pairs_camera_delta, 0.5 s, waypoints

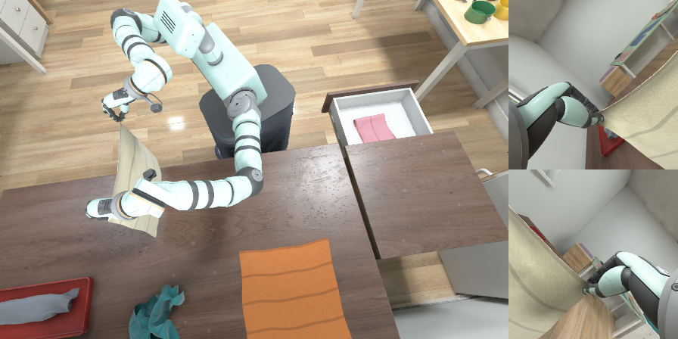R -415 -154 724, -38 48 79, -87 9 -48, 0, tips 11 32 106, 14 41 105, 3 41 106. L -379 114 609, -40 41 82, 91 6 41, 0, tips 13 -34 105, 14 -42 105, 4 -38 105. Base. Camera 1756, -4 -39 -92

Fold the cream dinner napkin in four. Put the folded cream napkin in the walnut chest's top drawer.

R: position x=+1 y=+2 z=+4 thumb thumb_x=+4 thumb_y=+20 thumb_z=-7 index index_x=+2 index_y=-10 index_z=-4 middle middle_x=+1 middle_y=-6 middle_z=-3 | L: position x=+1 y=+2 z=+3 thumb thumb_x=+1 thumb_y=-15 thumb_z=-6 index index_x=+2 index_y=+11 index_z=-4 middle middle_x=+0 middle_y=+5 middle_z=-3 | base forward=+0 left=+0 turn_left=+0.0
